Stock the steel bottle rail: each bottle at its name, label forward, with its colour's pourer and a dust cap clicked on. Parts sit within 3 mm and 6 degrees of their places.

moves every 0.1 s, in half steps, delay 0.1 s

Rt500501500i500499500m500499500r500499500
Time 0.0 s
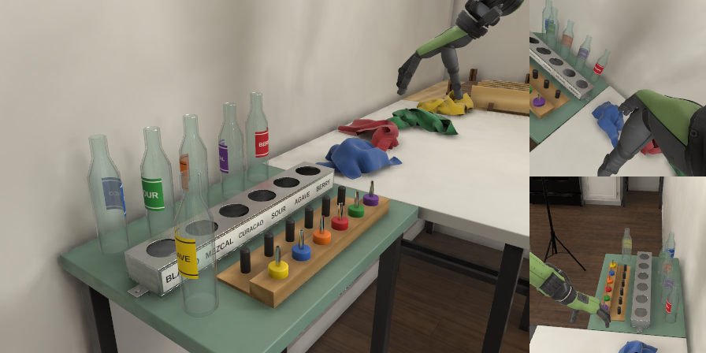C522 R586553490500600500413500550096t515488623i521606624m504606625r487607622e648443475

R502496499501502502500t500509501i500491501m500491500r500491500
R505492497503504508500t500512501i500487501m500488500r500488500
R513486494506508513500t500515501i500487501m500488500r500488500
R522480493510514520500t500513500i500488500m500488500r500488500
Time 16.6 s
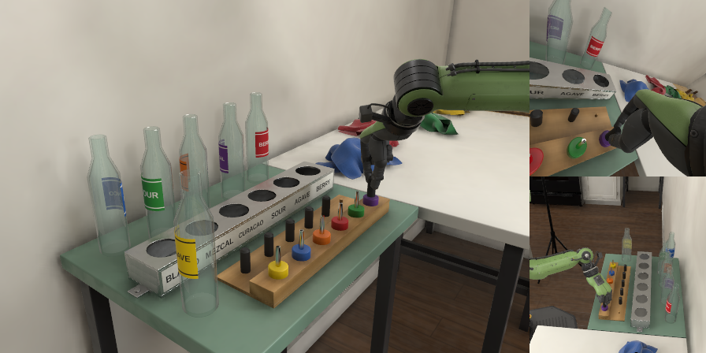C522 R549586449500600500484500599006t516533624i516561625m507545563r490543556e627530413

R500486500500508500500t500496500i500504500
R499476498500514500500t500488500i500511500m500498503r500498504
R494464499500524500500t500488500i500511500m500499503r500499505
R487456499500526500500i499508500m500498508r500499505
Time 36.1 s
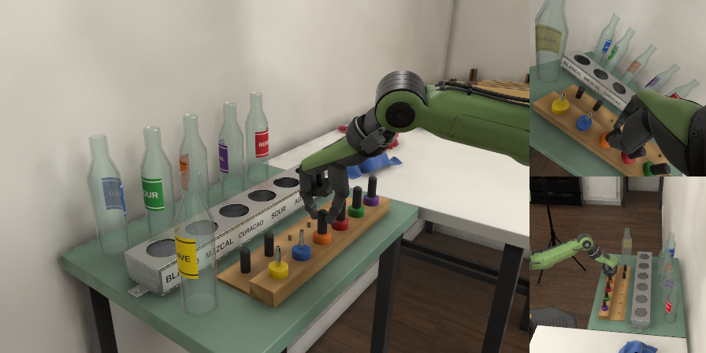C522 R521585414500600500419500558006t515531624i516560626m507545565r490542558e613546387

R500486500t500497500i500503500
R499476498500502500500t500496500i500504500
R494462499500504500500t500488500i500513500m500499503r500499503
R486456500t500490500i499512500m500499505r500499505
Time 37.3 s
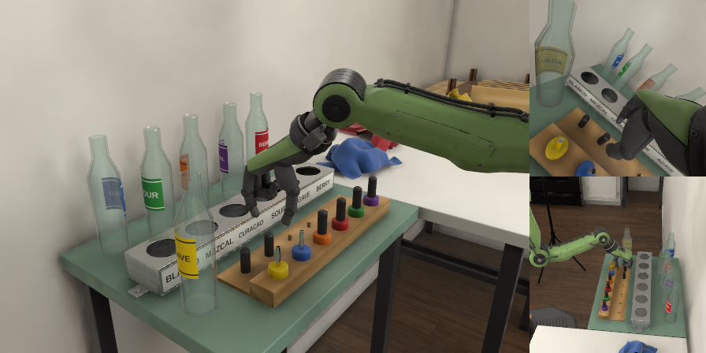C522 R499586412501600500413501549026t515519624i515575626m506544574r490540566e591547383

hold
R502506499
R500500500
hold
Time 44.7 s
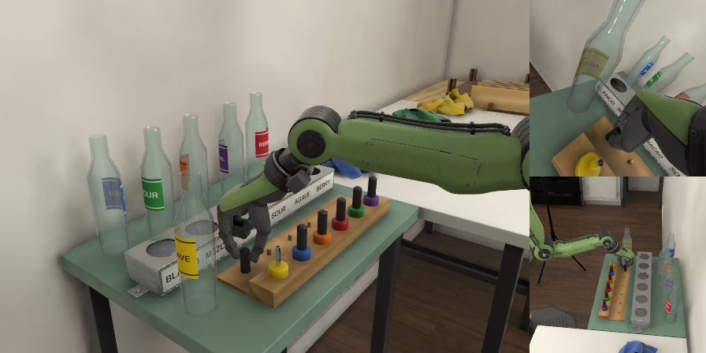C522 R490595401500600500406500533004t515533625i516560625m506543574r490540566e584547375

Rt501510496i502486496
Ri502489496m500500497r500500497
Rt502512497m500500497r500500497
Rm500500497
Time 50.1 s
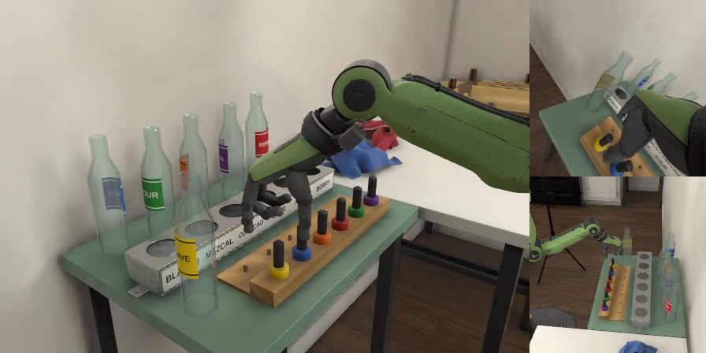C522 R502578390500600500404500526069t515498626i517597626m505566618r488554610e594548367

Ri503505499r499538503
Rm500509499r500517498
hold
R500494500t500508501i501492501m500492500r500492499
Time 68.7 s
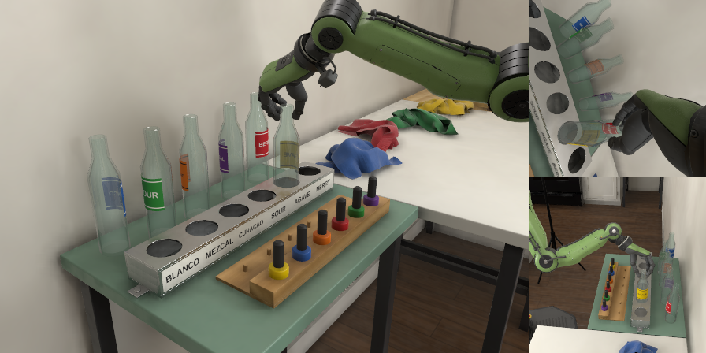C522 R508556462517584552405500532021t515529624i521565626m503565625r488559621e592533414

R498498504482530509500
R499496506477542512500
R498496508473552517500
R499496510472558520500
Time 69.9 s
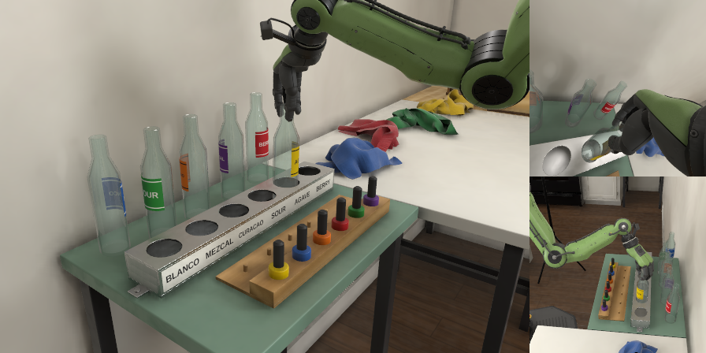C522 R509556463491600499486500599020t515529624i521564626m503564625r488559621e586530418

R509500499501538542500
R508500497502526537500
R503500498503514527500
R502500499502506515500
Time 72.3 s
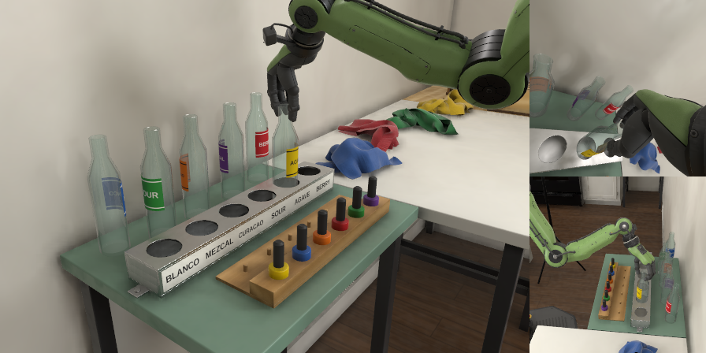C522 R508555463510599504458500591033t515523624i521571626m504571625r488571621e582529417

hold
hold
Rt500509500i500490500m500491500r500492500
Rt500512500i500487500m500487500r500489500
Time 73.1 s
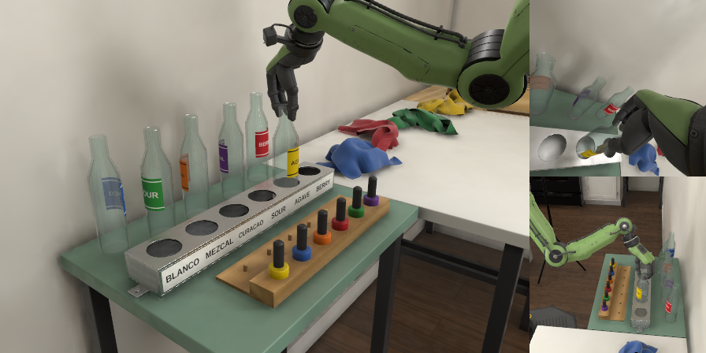C522 R508556463510599504458500591022t514529624i521566626m504565625r488562621e582529417

R500500500499504503500t502513496
R500498500497512507500t502512497i500489498m500497500r500499500
R503498501496522512500i500488497
R503498501494534520500
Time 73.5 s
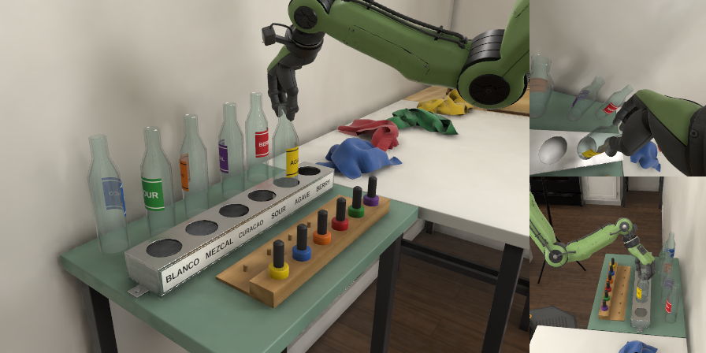C522 R508556463505600502466500594020t514530623i521566626m504564624r488561621e582529417

R504498502495536522500t502513497i499488497r500499500
R503498501497528518500
R502498499497516511500
R502498499
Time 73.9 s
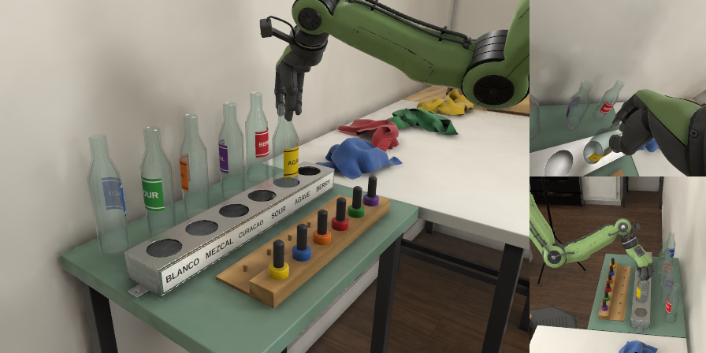C522 R508556463492600499486500599020t514530624i521566626m504563624r488560621e584530418

hold
Rm501497499
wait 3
Rt503511497i499490497m500498499
Rt503509498i499491498m500499500
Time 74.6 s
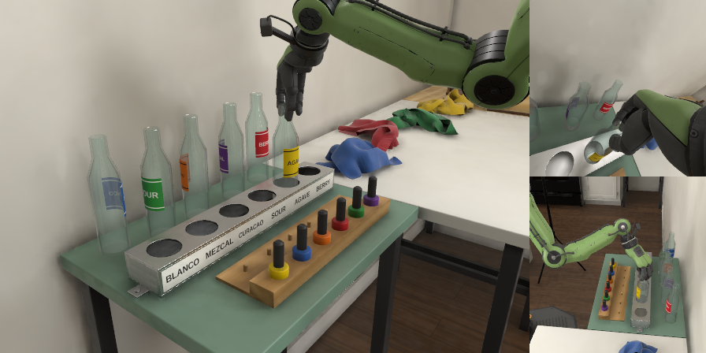C522 R509556463492600499486500599020t514530624i521566626m504563624r488560621e584530418

hold
hold
R500496500t501505499i500495499
Rt500501500i500500499m500500499
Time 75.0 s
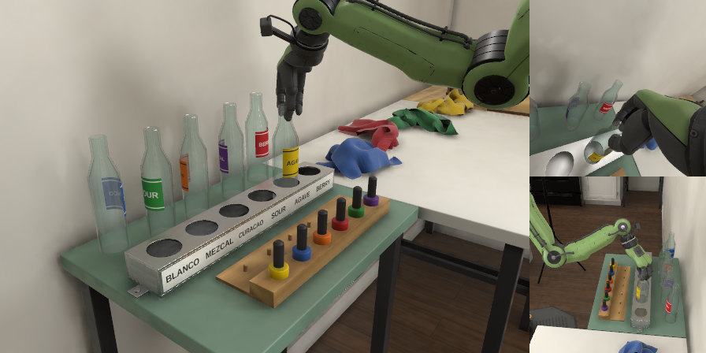C522 R509555463492600499486500599021t515529624i521566626m504563625r488560621e584529418

R499494498t500499500i500502500m500502500r500502500
R499494498t500498500i500503500m500503500r500503500
R502486499500502500500t500496500i500503500m500504500r500505500
R502476499500504500500t500492500i500507500m500508501r500510500
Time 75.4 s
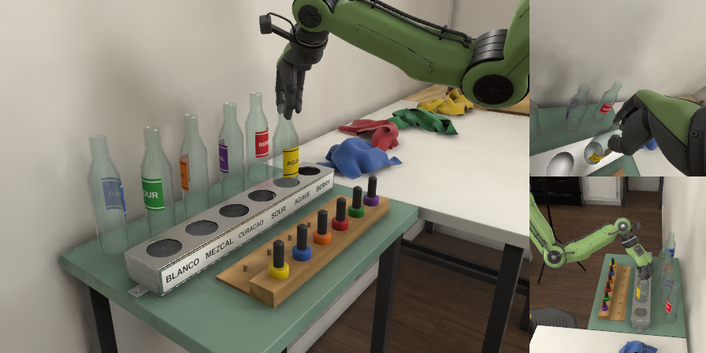C522 R509554463492600499487500599027t515527624i521569626m504566624r488563621e584529418

R499460503500506500500t500486500i500513500m500515501r500516500
R494448509500506500500r500515500
R487456525501502497500i500506499r500510500
R478474544501498494500i500501499
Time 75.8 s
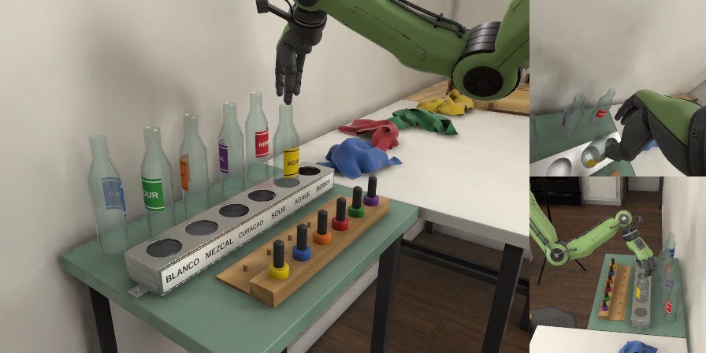C522 R507545465493600499490500599053t515513625i521582626m504581625r487580621e579526421

R467488571500492493500
R458496590502484492500
R453500598504478491500
R454502595504474491500
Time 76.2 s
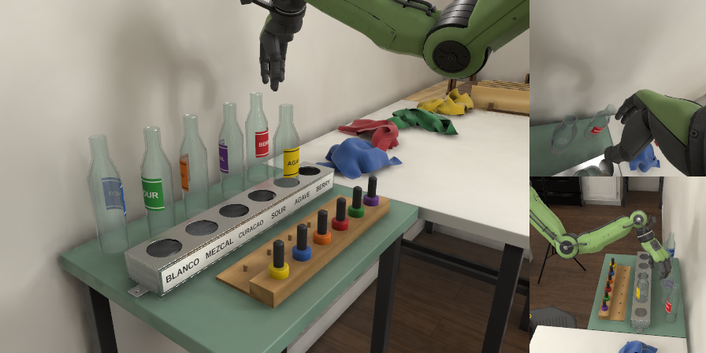C522 R499543483499600499480500598054t515513624i521581625m504581625r487582621e568516425

R464504577503476493500
R474508556502480496500
R487516532503488498500
R495520515502492499500
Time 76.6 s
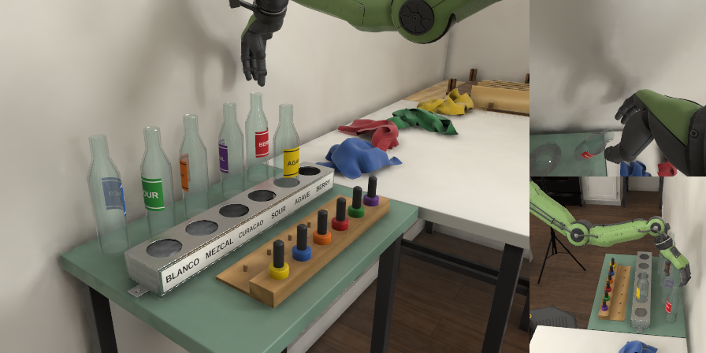C522 R493545495503600501466501594054t515513624i521581625m504581625r487582621e558506427

R499516503
hold
hold
hold
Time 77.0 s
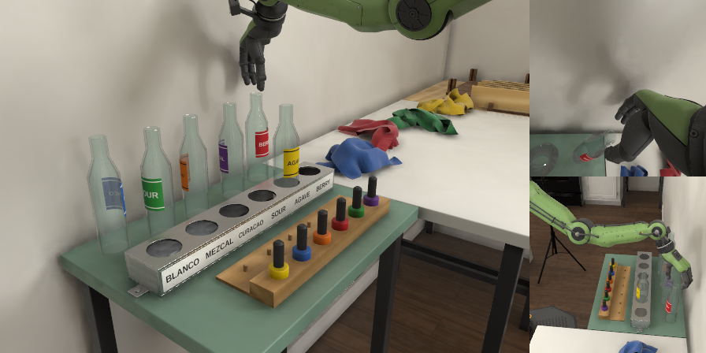C522 R493547496504600501465500594054t515513624i521581625m504581625r487582621e558506427

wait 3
R500500500
hold
R500500500
hold
hold
R502510499t500509500i500492500m500492500r500492500
R502522499t500513500i500488500m500488500r500488500
R500532500500498500500t500512500i500488500m500488500r500488500
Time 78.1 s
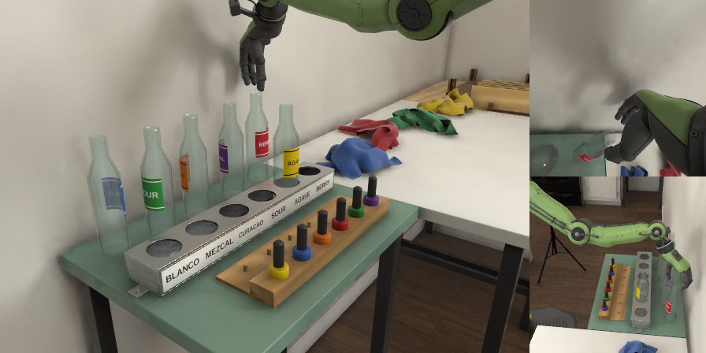C522 R493549496504600501465500594045t515517625i521577625m504577625r487577622e558506427

R500534500t500511500i500488500m500488500r500488500
R500532500500498500500t500510500i500488500m500488500r500488500
R500526500500498500500t500509500i500495500m500494500r500495500
R502516499t500504498i500498499m500500499r500495500
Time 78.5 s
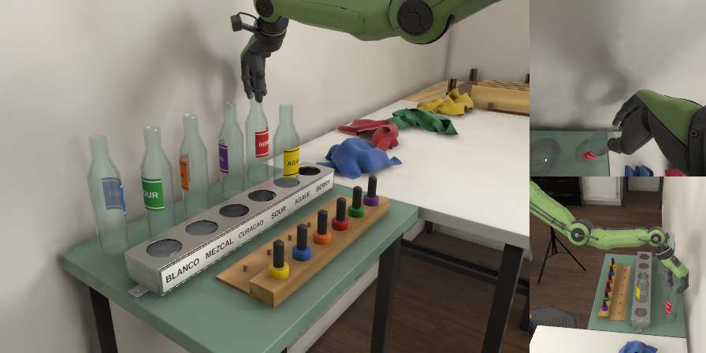C522 R493555496503600501463500593021t515528625i521564626m504562626r487561622e558507426

Rt501513495i500494497m500499498
R500510500t502521492i499489496m500495497
Rt502522493i499487496m500493498
hold
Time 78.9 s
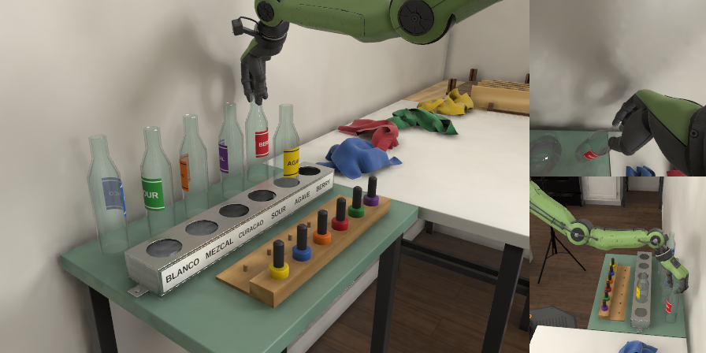C522 R493556496503600501463500593019t515530624i521564625m504563625r487558622e558507426

hold
hold
hold
R500504500
R500498500
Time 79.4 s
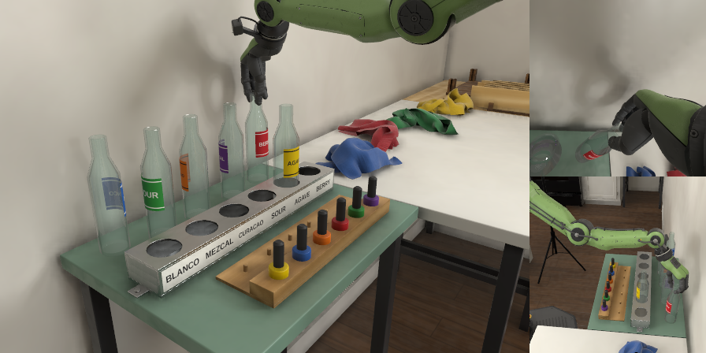C522 R493556496503600501463500593019t515530624i521564625m503563625r487558622e558507426

R502484499500502500500
R503466501500504500500
R508446497500508500500
R517438489500510500500
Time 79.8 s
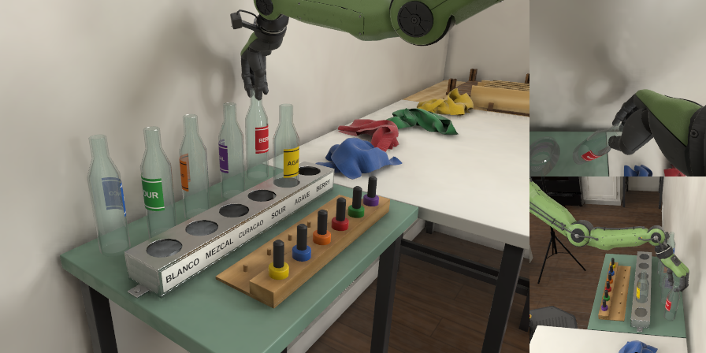C522 R494550496503600501466500594019t515531624i521565625m503564626r487558622e559507427

R533442477500516500500
R549452469500524500500
R569470459500532500500
R581486452500538500500
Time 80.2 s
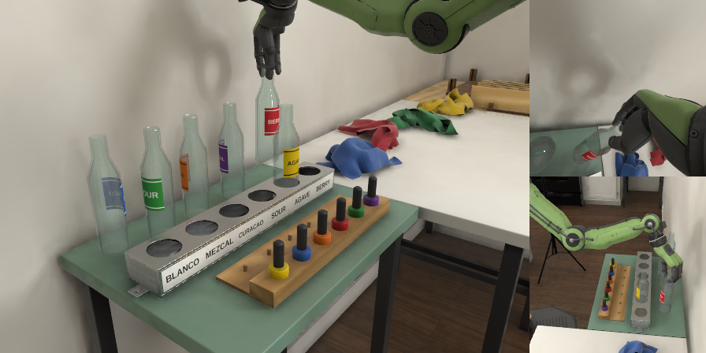C522 R503540490503600501482500598019t515531624i521565625m503564626r487558622e568512428

R581496452499538498500
R571502455499536498500
R554508466499528498500
R536510478499520498500t501519493i499486495m501492496
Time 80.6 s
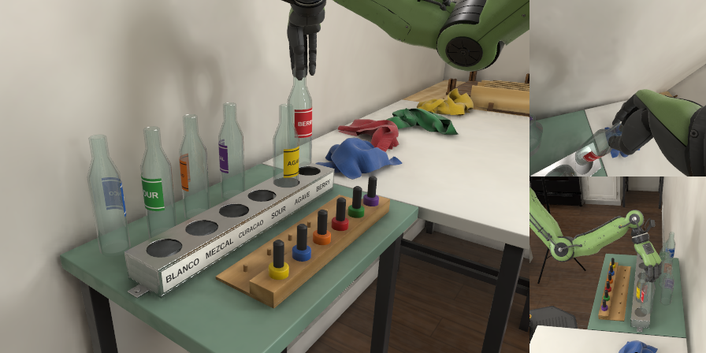C522 R518541481503600500506500600019t515531624i521565625m503564626r487558622e579518428

R519508488
R507506496500504500500
R503504498500502500500
hold
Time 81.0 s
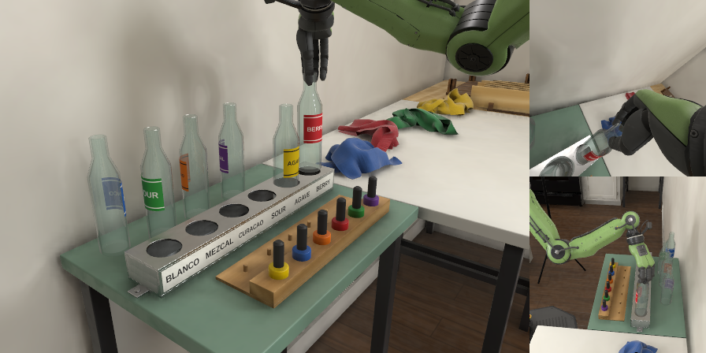C522 R521542479503600500511500599019t515530624i521564625m504563625r487558622e582519428

hold
hold
R496496498
R495498496500498500500
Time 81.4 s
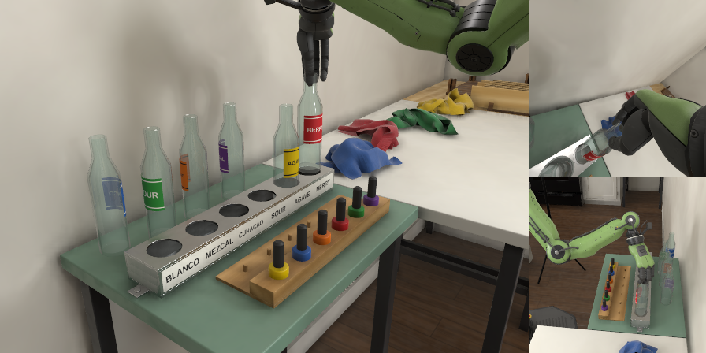C522 R521542479503600500512500599019t515530624i521564625m504563625r487558622e581519428

R496504498500496500500
R499512498
R500518500500498500500
R502520499500498500500
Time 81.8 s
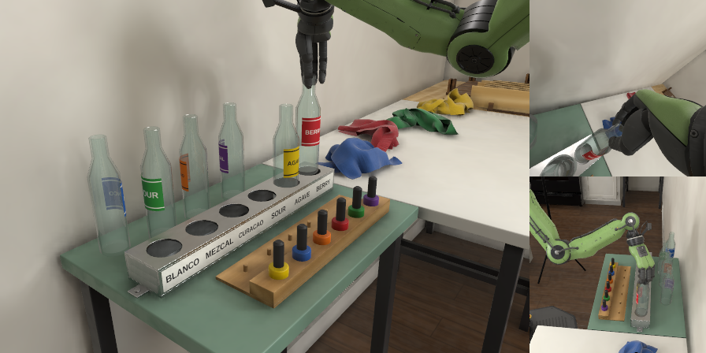C522 R520545479504600500509500600019t515530624i521564625m504563625r487558622e582520427

R501512497
R499504498
hold
hold
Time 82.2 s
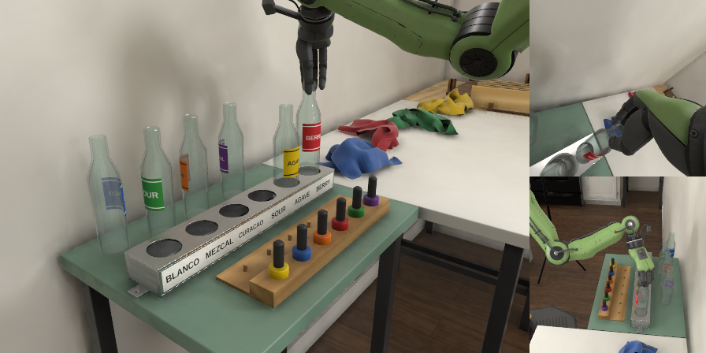C522 R520547479504600500509500600019t515530624i521564625m504563625r487558622e582521427

R501508497t502519494i499488496m501494498
R502518496500498500500t502518495
R505530497t502516495i499489497
R503534498500494500500i500490497m500494498
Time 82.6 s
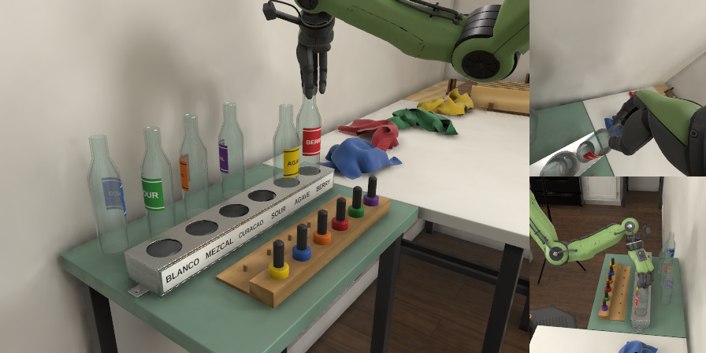C522 R521550479504600500508500600019t515530624i521564625m504563625r487558622e584522426

R501526497501486494500t501515495m500495498
R498516497500476488500t501515496
R496506498499468484500t501514496
R496502498501466483500
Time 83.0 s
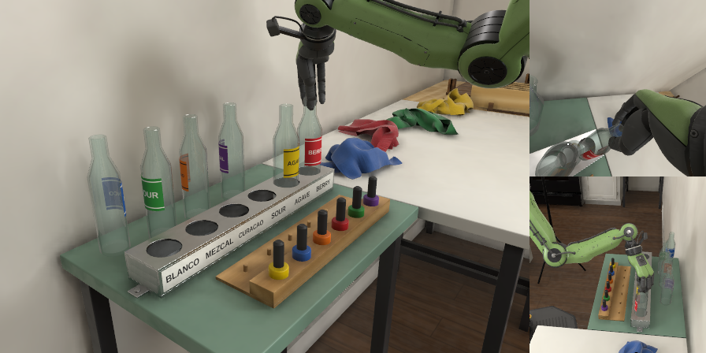C522 R521554478511599501492500600019t515530624i521564625m504563625r487558622e585523425

R497502499500474486500i499491497
R499502498501482490500
hold
hold
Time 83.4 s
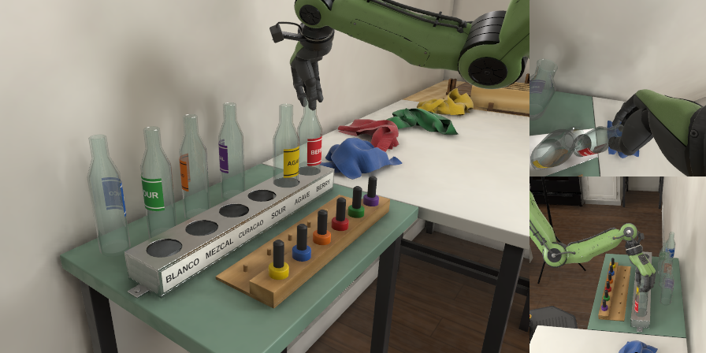C522 R521554478518598504478500598019t515530624i521564625m504563625r487558622e585524425

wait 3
Rt501507498i500496499m500497499
R500500500t501500500i500500501m500499500
R500498500t500499500i500501500m500502500r500502500
R500496500t500498500i500503500m500503500r500503500
R500486500500502500500t500497500i500504500m500504500r500505500
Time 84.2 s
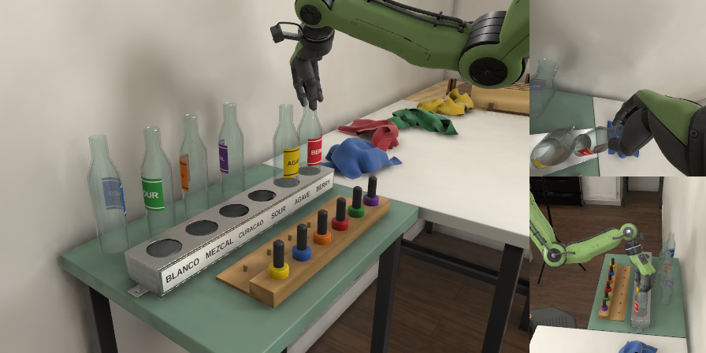C522 R521554478518598504478500598024t515527624i521566625m504566625r487560622e585523425

R498472501500504500500t500492500i500508500m500508500r500512500
R493456500501504502500t500486500i500514500m500514500r500518500
R486448497499502503500m500512500r500515500
R465460494498492504500r500510500
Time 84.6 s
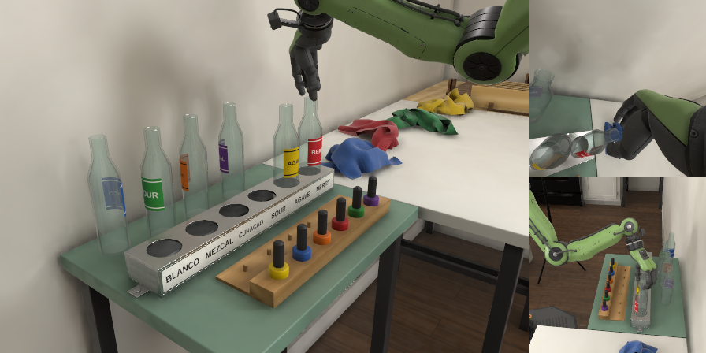C522 R520546478517598504481500598049t514515624i521579625m504579626r487577622e582521426

R440478491497482507500
R412492487497474511500t501499500
R392498486497470514500
R383500484495472515500
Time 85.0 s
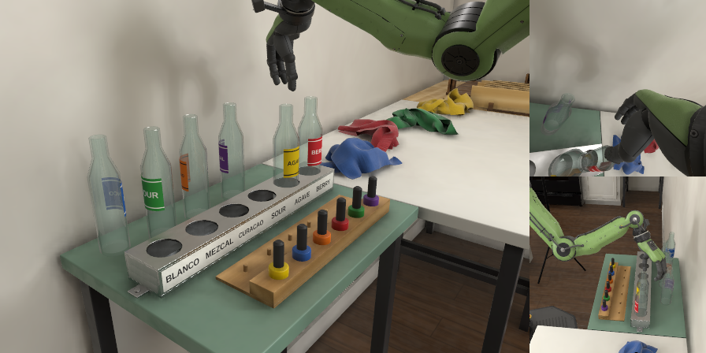C522 R502543476510599503464500593054t515512624i521581625m504581626r487582622e571520423

R386502484495476515500
R407504488496482512500
R433508490496486509500
R461516494
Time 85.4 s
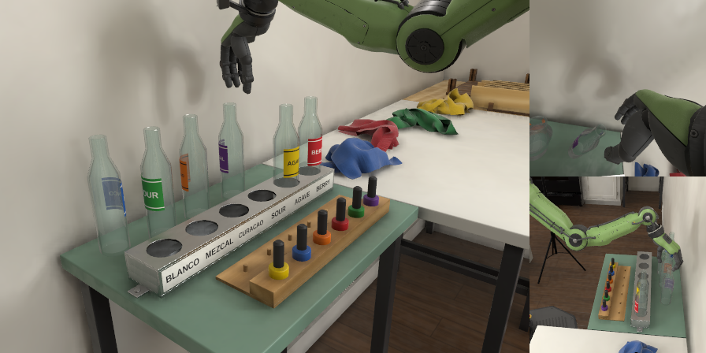C522 R482544473502600500451500587054t515512624i521581625m504581626r487582622e558515418

R483522496499496503500
R494516499
hold
hold
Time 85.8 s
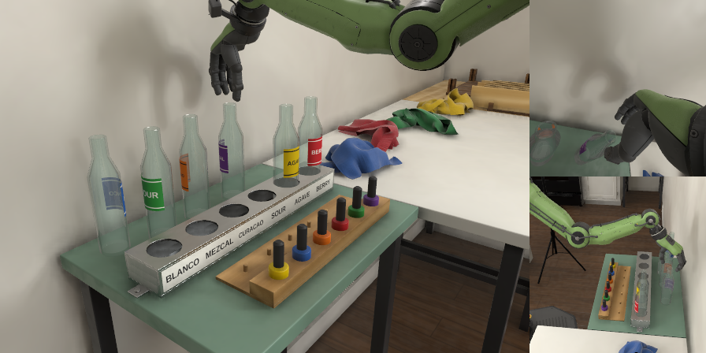C522 R480547472500600500450500586054t515512624i521581625m504581626r487582622e556515417

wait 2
R500510500t500509500i500492500m500491500r500491500
R500520500t500513500i500488500m500488500r500488500
R499532498500498500500t500512500i500488500m500487500r500488500
R499534498t500510500i500488500m500487500r500487500
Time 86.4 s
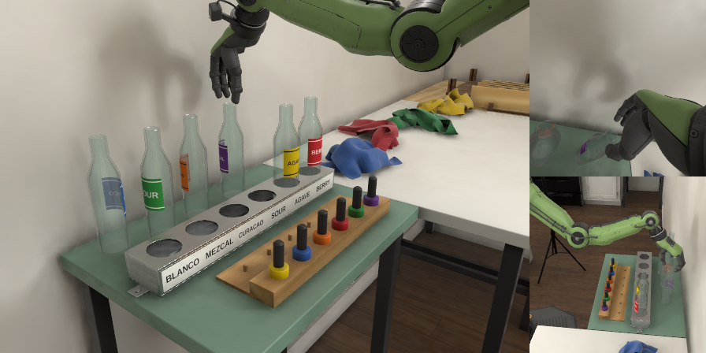C522 R480550472500600500449500586035t515522624i521572625m504571626r487572622e557516417

R500532500500498500500t500509500i500488500m500488500r500488500
R500526500t500510500i500495500m500494499r500494499
R502516499t500500499m500498499r500495499
R502514499t501509497i499496498m501497498r500496500
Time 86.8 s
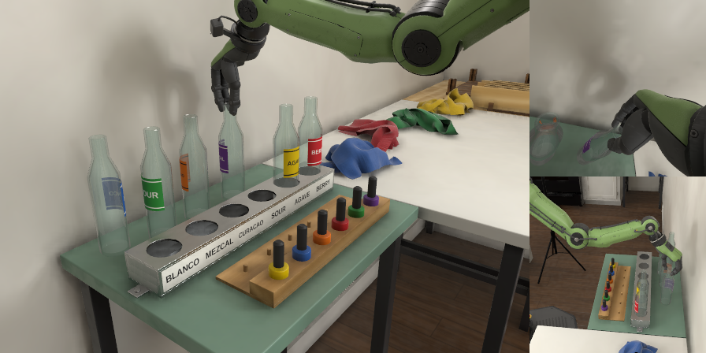C522 R480555472500600500448500586020t515527625i522562626m503562626r487560621e557517416

Rt501517494i499490497m501494498
Rt502523492i499488495m501492497
Ri499488496
hold
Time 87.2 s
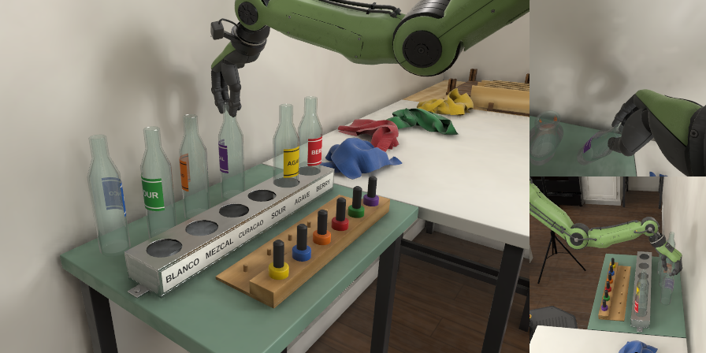C522 R480556472500600500448500586018t516529624i521562625m504562625r487556622e557517416

hold
Rt501521493
hold
R500502500
R500498500
R500484500
R501466497500502500500
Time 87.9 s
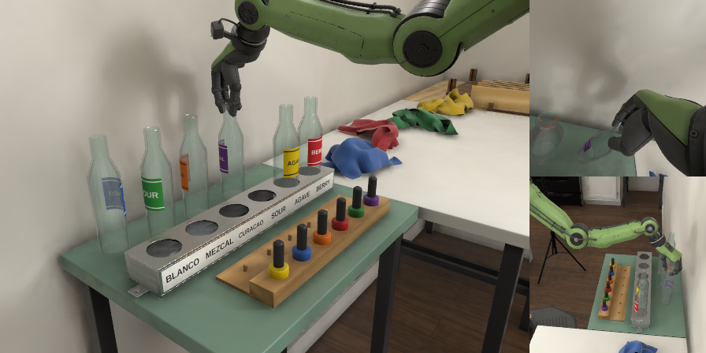C522 R480556472500600500448500586018t516529624i521562625m504562626r487556622e557517416

R500448493
R501440483
R501442468500498500500
R501452452500494500500
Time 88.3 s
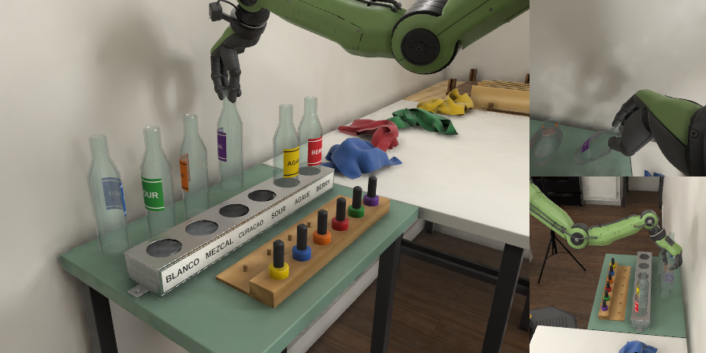C522 R480545470500600500449500586019t515529624i521562625m504563626r487556622e557516417

R500468432500488500500
R500482417500484500500
R496492408499480498500
R490496405499474498500
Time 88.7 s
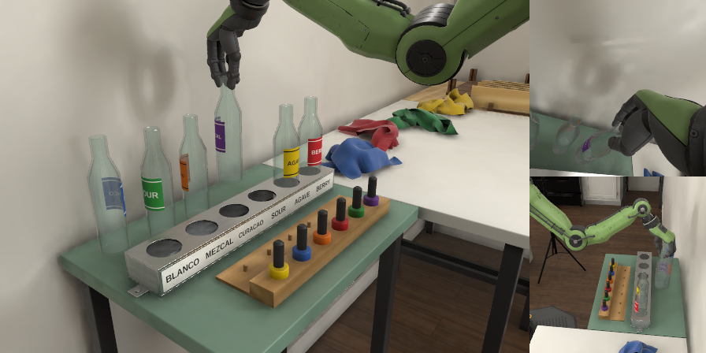C522 R481540455500600501441499581018t515529624i521562625m504563626r487556622e559522411

R481498403499470498500
R477500403500468500500
R472500407498468501500
R470500410500468500500
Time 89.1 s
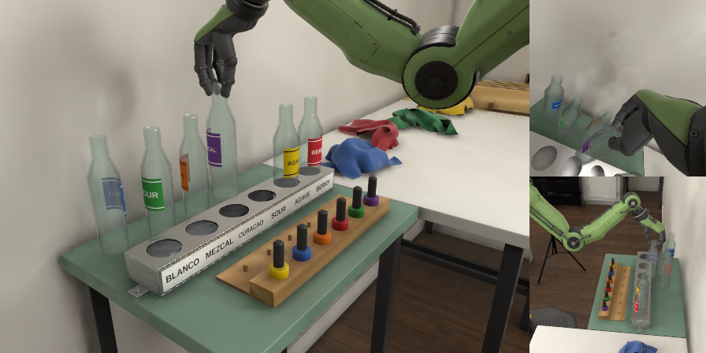C522 R477539436500600501425500566018t515529624i521562625m504563626r487556622e557528401

R472500418500470500500
R474504429500474500500
R481508448500480500500
R488510465499486498500
